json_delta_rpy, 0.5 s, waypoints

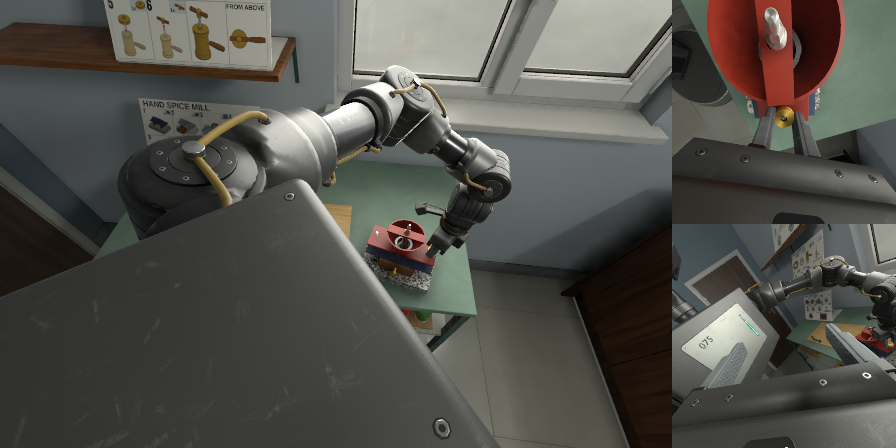R 362 -102 602, -37 93 -7, 88 32 -36, 110. L 530 291 131, -6 9 -99, 94 35 -3, 25. Head 60 54. Camera 87 63 828, 30 51 -81, 86 -51 0

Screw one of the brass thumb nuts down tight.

{"right": {"position": {"x": 0.4, "y": 0.1, "z": -0.2}, "rotation": {"roll": 0.0, "pitch": 0.0, "yaw": -0.5}}, "left": {"position": {"x": 0.2, "y": -0.4, "z": 0.4}, "rotation": {"roll": 0.0, "pitch": 0.0, "yaw": 3.3}, "grip": 0.36}}
